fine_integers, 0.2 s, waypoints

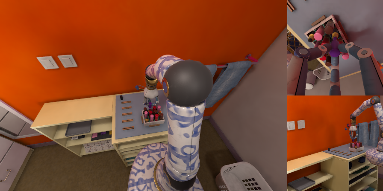R 455 14 994, 0 0 -100, 49 -87 0, 17, tips 0 -17 146, 14 7 146, -14 8 146. Base. Camera 19 137 1551, 67 -12 -73, -18 -98 0
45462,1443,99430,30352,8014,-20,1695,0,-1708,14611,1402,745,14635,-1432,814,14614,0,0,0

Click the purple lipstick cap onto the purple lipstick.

45561,1434,98260,30369,7984,-39,211,0,-808,14211,202,195,13985,-382,114,14064,-7,-9,0
